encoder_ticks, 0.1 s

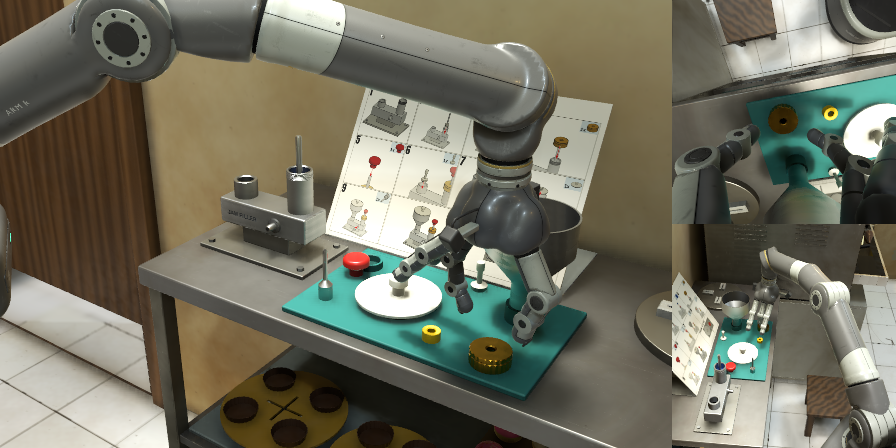R joints 33 55 11 51 -31 87 -160, 717 -325 87, 4 5 -100, -35 94 3, 64, tips 0 -45 176, 30 125 157, 0 42 178, -30 125 157. Torso joints 660. Base. Camera 261 -991 562, 32 85 -41, 93 -36 -1
2418,2679,2177,2630,1690,3036,226,64,0,-45,176,30,125,157,0,42,178,-30,125,157,660,0,0,2048

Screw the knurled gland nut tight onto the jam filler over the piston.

2419,2688,2179,2641,1696,3010,237,64,0,-45,176,30,125,156,0,42,178,-30,124,157,660,0,0,2048
